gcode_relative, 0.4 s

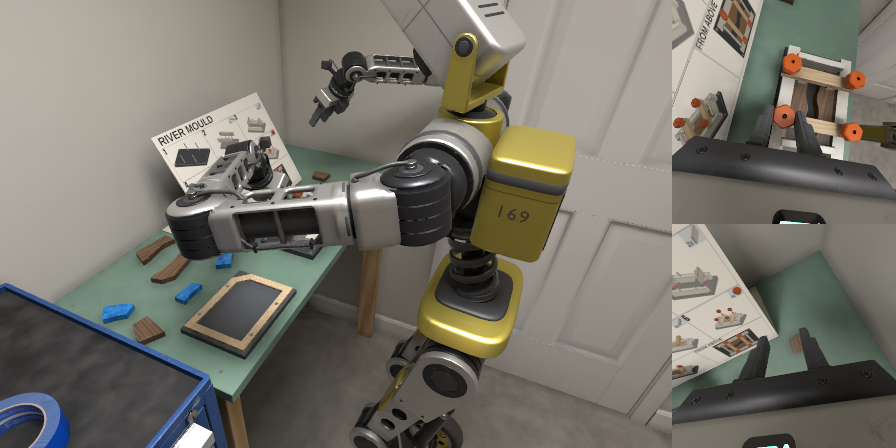R 530 -347 205, 58 -10 -81, -18 -98 0, 42. L 466 -43 99, 4 -60 -80, -100 -8 0, 30. Base. Camera -71 671 614, 39 -74 -55, -88 -48 2

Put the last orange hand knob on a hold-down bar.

T2 G91 G1 X-0.3 Y0.0 Z-2.2 A0.0 B0.0 C0.0 S0.0
